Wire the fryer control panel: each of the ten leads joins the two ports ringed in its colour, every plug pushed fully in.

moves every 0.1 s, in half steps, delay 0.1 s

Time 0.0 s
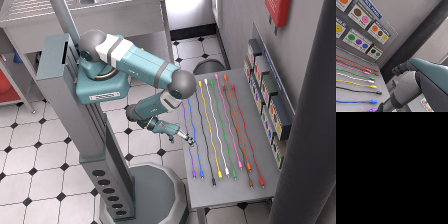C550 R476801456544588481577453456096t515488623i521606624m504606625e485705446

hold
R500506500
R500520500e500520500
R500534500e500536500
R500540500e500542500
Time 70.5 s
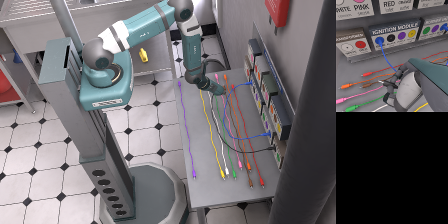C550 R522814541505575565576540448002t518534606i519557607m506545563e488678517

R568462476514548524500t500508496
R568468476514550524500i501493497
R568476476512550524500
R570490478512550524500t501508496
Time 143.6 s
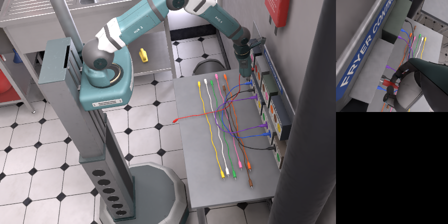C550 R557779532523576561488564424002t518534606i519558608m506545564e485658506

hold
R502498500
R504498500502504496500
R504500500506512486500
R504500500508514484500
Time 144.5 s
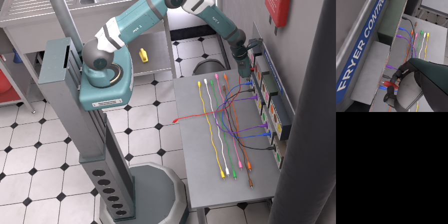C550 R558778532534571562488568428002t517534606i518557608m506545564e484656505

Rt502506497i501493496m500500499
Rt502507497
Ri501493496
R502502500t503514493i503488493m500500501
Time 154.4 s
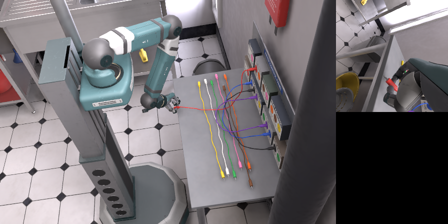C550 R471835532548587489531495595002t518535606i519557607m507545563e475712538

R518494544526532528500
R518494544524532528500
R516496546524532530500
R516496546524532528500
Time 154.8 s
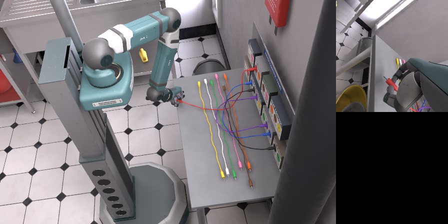C550 R474834542526596498555487583002t518535606i519557607m507545563e474705541

R518494544524532528500
R518494544522534528500
R518494546522534528500
R516498544522534528500
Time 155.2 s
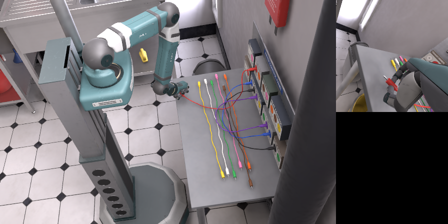C550 R478833554504599513578489561002t518535606i519557607m507545563e473699543

R518500544522534526500
R518504542520532524500
R514516534516524520500
R510526524510516512500
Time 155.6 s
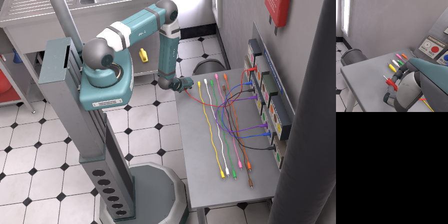C550 R481833563491596528591496541002t518535606i519557607m507545563e472698544

R508528514504506506500
R504528506
R504524504
R504520502t501505498i501496498
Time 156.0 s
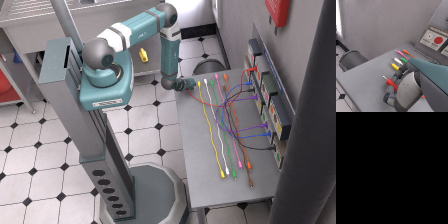C550 R482840567487594532594500535002t518535606i519557607m507545563e471705544

R502512500t500501500i500499500
Rt500498500i500502500
Rt499496501i499504500
Rt499495501i499504500
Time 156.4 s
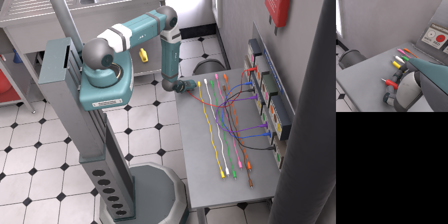C550 R483842567488594532594500535003t518533606i518559607m507545563e471706544

hold
Rt500497500
Rt500497500i500502500
R500502498500502500500t500497501
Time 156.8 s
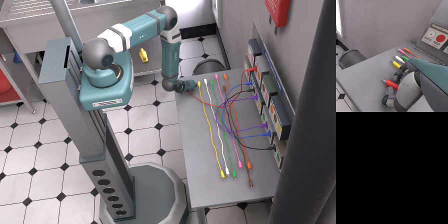C550 R483842567488594532594500535007t518531605i518561607m507545563e471706544

R502502494
R502502490500502500500t499503501i500497501m500499512
hold
Rt499504501i500496501
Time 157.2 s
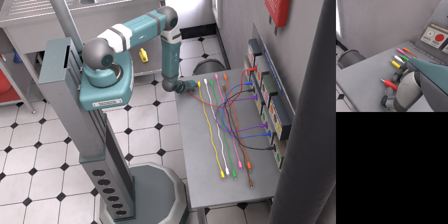C550 R483842566488594533594500534008t519530606i518562607m507544566e471706544

Rt499504501i500496501
Ri500496500
Rt499499500i500499500
Rt500502498i501497498m500500498
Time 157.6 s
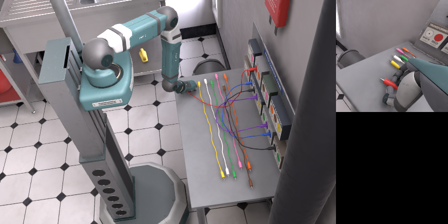C550 R483841566488594533594500534003t518533607i518558608m507544575e472706543

Rt500505497i501495497m500500497
Rt500507497i501494497m500500497
Rt500507497i501493497m500500497
Rm500500497
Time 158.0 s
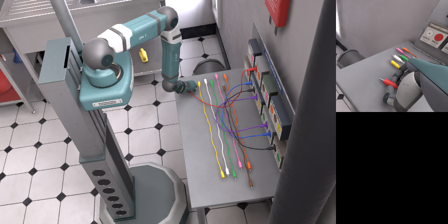C550 R484842566488594533594500534001t518534605i519557607m507544572e472706543

Rm500500497
Rm500500497
R500490498500502502500
R506460494502506502500m500500497
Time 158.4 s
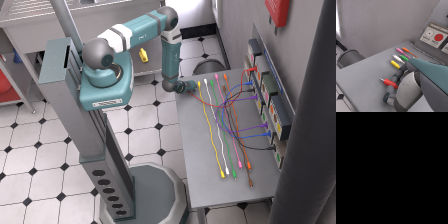C550 R484842566488594533594500534001t518535605i519557607m507544568e472706543

R518434494504514506500t500504499i501495498m500500497
R534422498508526516500t500503499i501496498m500500497
R548424502512538524500m500501497
R556434506514544528500t500502499i500497499
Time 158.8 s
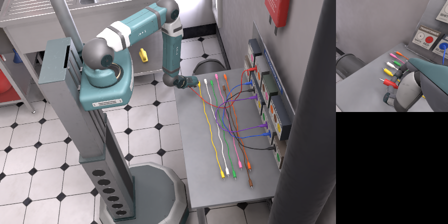C550 R489827565486591539598507519002t518534606i519557608m507544564e475689541

R560442508514548530500m500501500
R560448508514548528500i501496498m500500501
R562452504514548526500t501504498i501495497
R564458500514548526500t501503499
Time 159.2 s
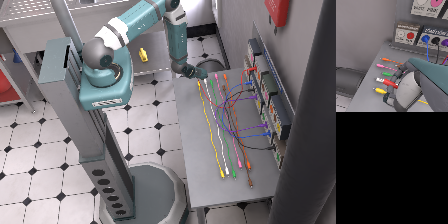C550 R500816568484583553596526490002t518534606i518558608m507545563e476679537

R566464498512548526500m500500499
R566470498512548524500t500505498
R566474494512550522500i501494497
R566480490512550522500t500506497i501493497
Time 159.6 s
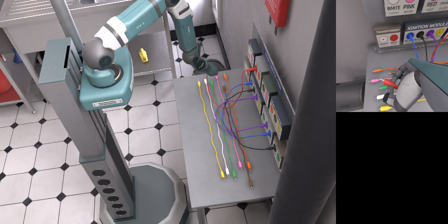C550 R514807568491574566580545460002t518534606i518557608m507545563e478671532

R568486488512550522500t501507496i501493496
R570492486512552522500t501507497
R570496484510552520500
R572496484510552520500
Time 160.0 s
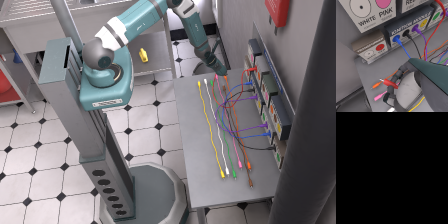C550 R529804567506568573551561439002t518534606i519557607m507545563e480670527

R572504484510550518500
R570520486508548516500
R560538488506538514500
R542550492504522506500
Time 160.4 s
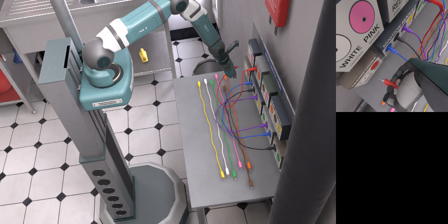C550 R545805564525565572516571431002t518534606i519557607m507545563e484676524

R522546496502508502500
R508526498
Rt501505498i501495497
Rt501502499i501497499
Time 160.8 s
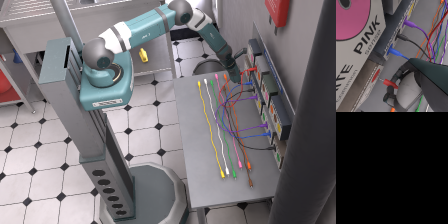C550 R551814563530565570507572431002t518534606i519557607m507545563e486687524

Rm500500501
R502500500502502498500
R504500500504504496500
R506500498504506496500
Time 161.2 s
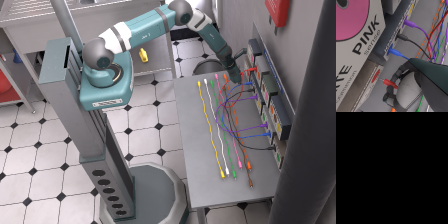C550 R552814563531564571507572431002t519534606i519557608m507545563e486687524

R510498498504506494500
R510498498504504494500
R510500500
R510500500
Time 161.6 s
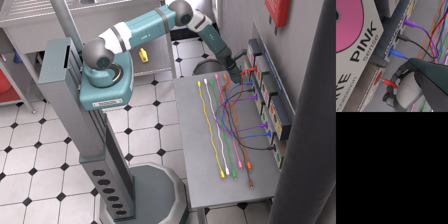C550 R554814563536560571507574434002t519534606i519557608m507545564e487688523

R508500500
R506500500504504496500
R506500500512514490500i500496497m500500501
R506500502516518488500t500503499i500495497
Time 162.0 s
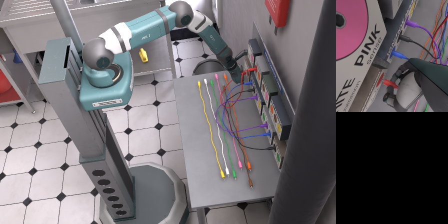C550 R555814563538559572507575434002t518534606i519557608m507545564e487689523

R504500502510512492500t501504499i501494497m500500499
Rt501505498i501494497
Rt501506498i501493497
Rt501507497i501493496
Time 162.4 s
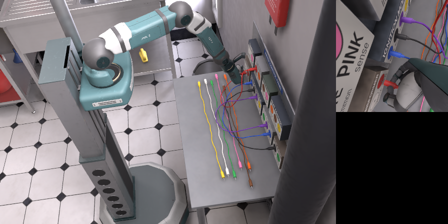C550 R556814563547551572506580440002t518534606i519557607m507545563e487689523

hold
hold
hold
hold
hold
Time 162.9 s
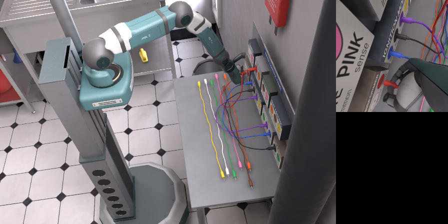C550 R556814563547551572506580440002t518534606i519557607m507545563e487689523

hold
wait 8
Rt502511495i502490495m500500501
R506498502t503520488i504483489
R510496504t504526482i506477483
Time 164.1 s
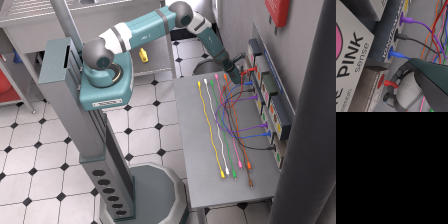C550 R556814563547551572506580440001t518535606i519556607m507545563e487689523

R514496504
R514496502i506476482m500500499
R514496502
R518496502
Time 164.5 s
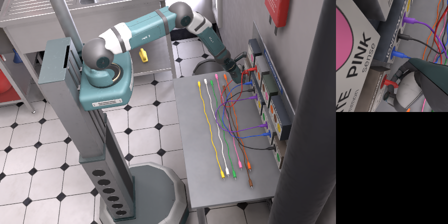C550 R558813564547551572506579439000t519536605i519557607m507545563e487690523

R520496504
R520494504
hold
hold
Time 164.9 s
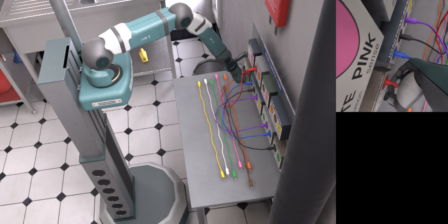C550 R559814564547552572506579439000t518537605i518557607m507545563e487691523

R512496502t502518489i504481488
R508496502t501506497i501494497
R504498502t501499500i500501500
R500498502t501497500i500503500
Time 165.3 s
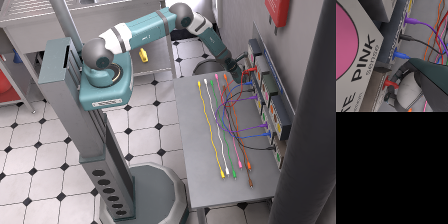C550 R559813563547551572506579440001t517535606i518558608m507545563e487691523

R498500502t501495500i499505500m500500501
R492498500t500494500i499505499m500499505
R472488484i499504500m500500506
R448478472498498500500t500499501m500500506
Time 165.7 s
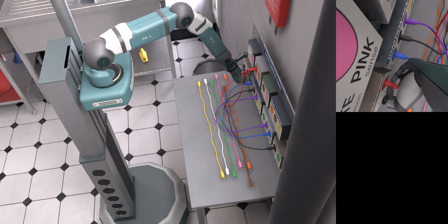C550 R558813563547551572506580440009t517530606i518563607m507544566e487690523

R424472479494486496500m499500506
R410472495490472494500t499494500i499507500m499499505
R410480513486460490500t499494501m500500502
R420490522484452488500t500495500m500500502
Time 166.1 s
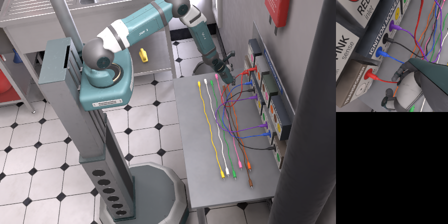C550 R541807560538554575518576437015t517526606i517568608m506544573e485678523

R434498524482448486500
R446502524480448484500
R454508522482450484500
R460510520482450484500
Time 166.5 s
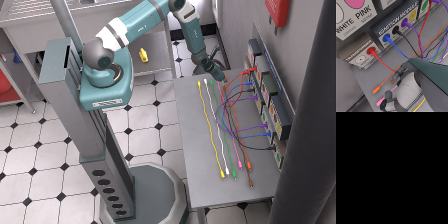C550 R526807564515561578550563441020t517523607i517571608m506544574e482673527

R466512520480450482500
R470514518480450482500
R474516518480450482500
R478518518480450482500
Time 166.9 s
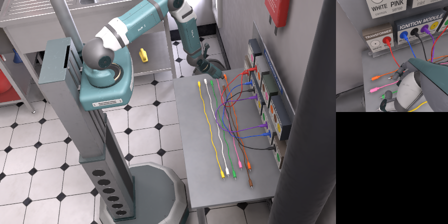C550 R518811568493574567580544460020t517523607i517571608m506544574e480676531

R482518516480452482500
R482520516480452480500
R484520516480452480500
R486522516480452480500
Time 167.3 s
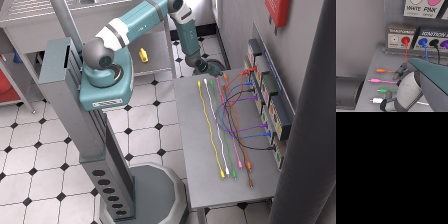C550 R514815571484583553594529483020t517523607i517571608m506544574e479678533

R490522516480452480500
R490522514478452478500
R490522514478452478500
R492524514480452478500
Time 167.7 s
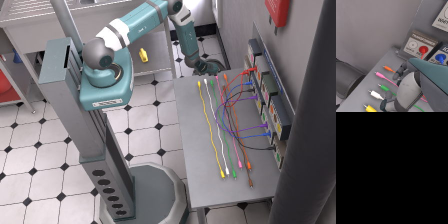C550 R512821573482594529597512520020t517523607i517571608m506544574e478684536

R494524514480452478500
R492524514478452478500
R492522514480454478500
R492524512480454478500
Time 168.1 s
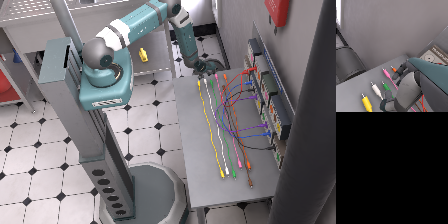C550 R511826575490599511587503549020t517523607i517571608m506544574e477687538

R494524514480454476500
R492524514480454476500
R494518512482462480500
R494514508486470486500
